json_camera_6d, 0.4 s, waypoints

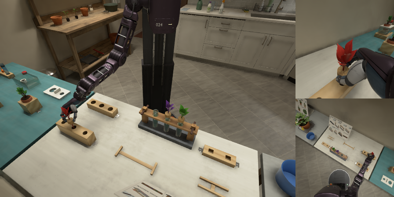R -400 109 780, 4 100 6, -100 4 -5, 27, tips 13 19 105, 20 57 105, 5 59 105, -8 34 50, -18 33 45. Base. Camera 724, 0 -75 -66
{"arm": {"position": [-0.400, 0.109, 0.780], "rotation": [0.050, 0.057, -0.997, -0.998, 0.045, -0.047], "gripper": 0.027, "thumb": [0.013, 0.019, 0.105], "index": [0.020, 0.057, 0.105], "middle": [0.005, 0.059, 0.105], "ring": [-0.008, 0.034, 0.050], "little": [-0.018, 0.033, 0.045]}, "base": [0.000, 0.000, 0.000]}

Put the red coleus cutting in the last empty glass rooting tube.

{"arm": {"position": [-0.401, 0.088, 0.761], "rotation": [0.051, 0.057, -0.997, -0.998, 0.046, -0.048], "gripper": 0.012, "thumb": [0.013, 0.026, 0.103], "index": [0.019, 0.052, 0.104], "middle": [0.005, 0.056, 0.104], "ring": [-0.008, 0.035, 0.049], "little": [-0.018, 0.034, 0.045]}, "base": [0.000, 0.000, 0.000]}
